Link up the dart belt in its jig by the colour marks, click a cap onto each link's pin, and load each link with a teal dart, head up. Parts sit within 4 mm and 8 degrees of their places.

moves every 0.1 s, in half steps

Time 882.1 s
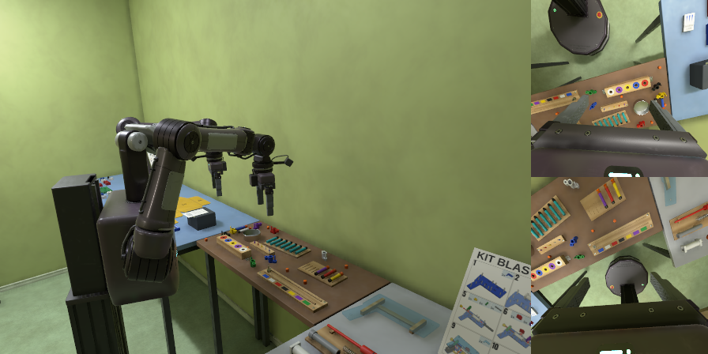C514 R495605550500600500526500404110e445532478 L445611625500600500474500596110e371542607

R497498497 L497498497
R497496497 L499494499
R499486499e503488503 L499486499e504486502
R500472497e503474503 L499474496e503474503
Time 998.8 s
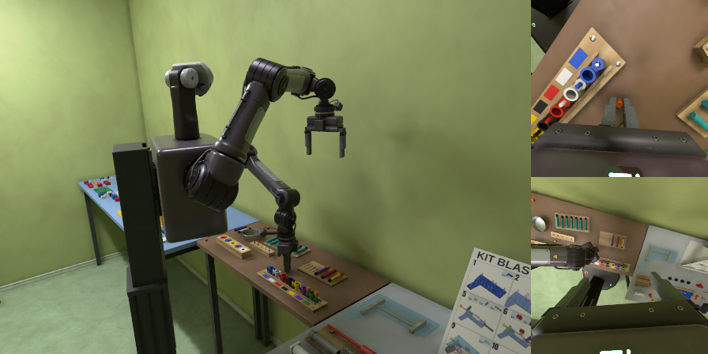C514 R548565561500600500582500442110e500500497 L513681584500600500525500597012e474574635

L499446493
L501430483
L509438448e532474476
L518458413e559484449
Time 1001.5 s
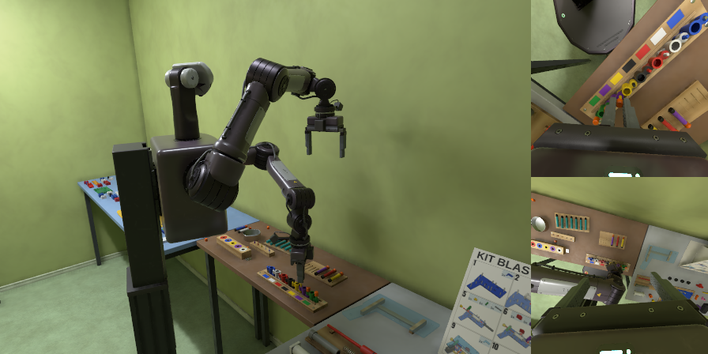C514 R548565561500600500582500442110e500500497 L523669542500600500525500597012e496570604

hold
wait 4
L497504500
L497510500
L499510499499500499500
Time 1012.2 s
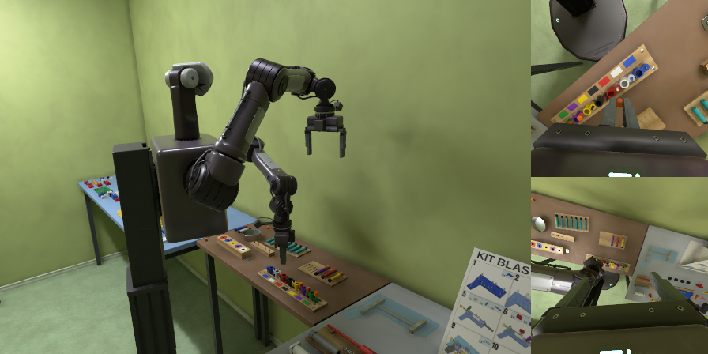C514 R548565561500600500582500442110e500500497 L509664566500600501513499599012e484568625

L539494418500518500500e553502424
L529498437500514500500e536500442
L514512465
L503524489499502499500
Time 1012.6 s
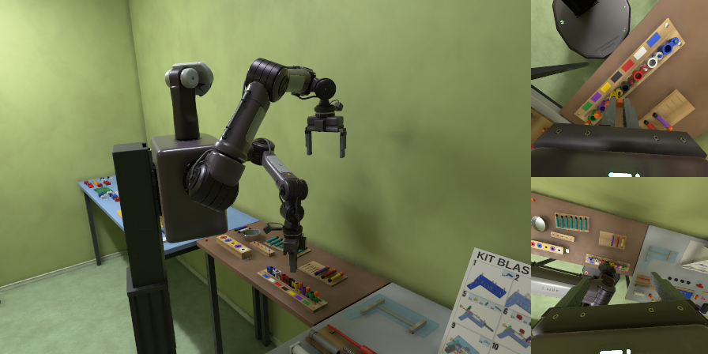C514 R548565561500600500582500442110e500500497 L517664550499600501524500597012e493568613

L499524501
L497516503
L497510500
L499504499
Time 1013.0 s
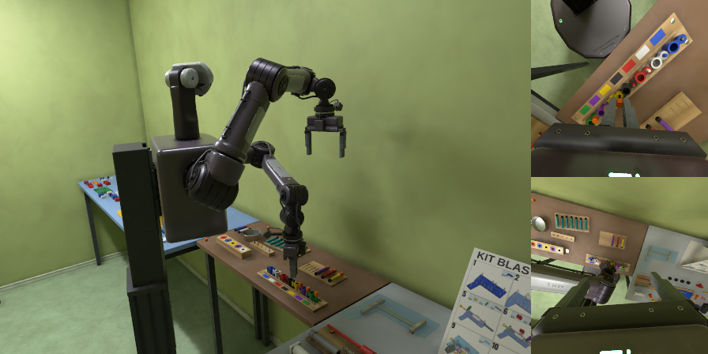C514 R548565561500600500582500442110e500500497 L517668550500600500525500597012e493571612

L499502499
hold
hold
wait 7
L499500501
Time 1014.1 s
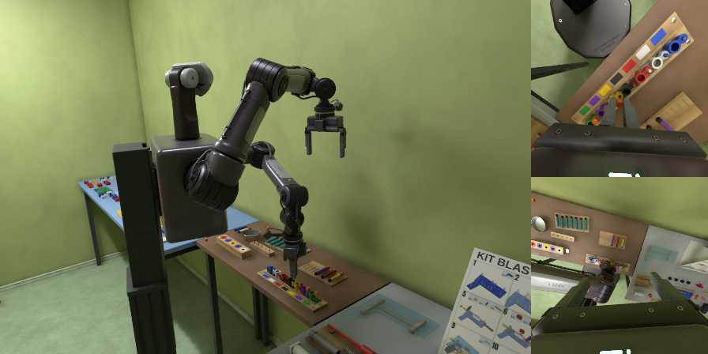C514 R548565561500600500582500442110e500500497 L517669550500600500525500597012e492571612

hold
hold
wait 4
L496504498
L496508498500500497500
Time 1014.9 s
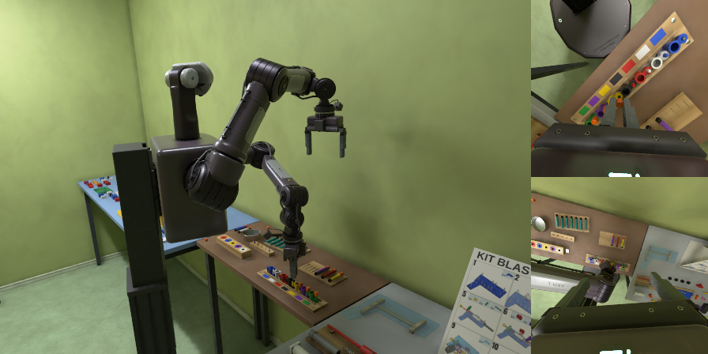C514 R548565561500600500582500442110e500500497 L517669550500600500525500597012e492571612

L497508497
L499506499
L499506499
L500504497
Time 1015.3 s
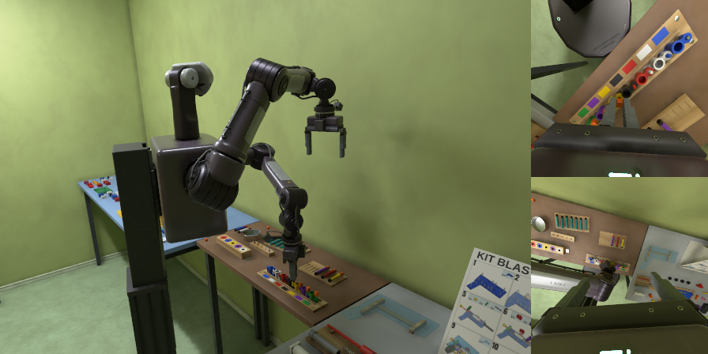C514 R548565561500600500582500442110e500500497 L517671550501600500525500597012e492573612

L501502499
L500504500
L497506500
L497506500
